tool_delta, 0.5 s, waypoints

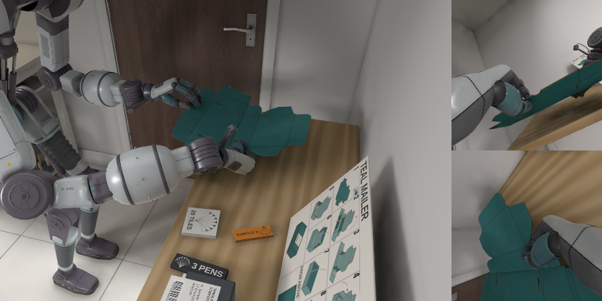R 67 723 979, 9 19 98, 69 70 -20, 0, tips 24 51 152, 24 70 156, 7 62 152. L -102 679 1172, 86 46 -22, -44 89 12, 0, tips 21 -52 152, 30 -69 153, 5 -70 154. Base. Camera 1593, 1 60 80, 100 -2 0

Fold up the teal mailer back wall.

R491493502494500459500t495520491i504475490m500498499 L506503512497500500500t504481493i499514494m501510495 B500500500
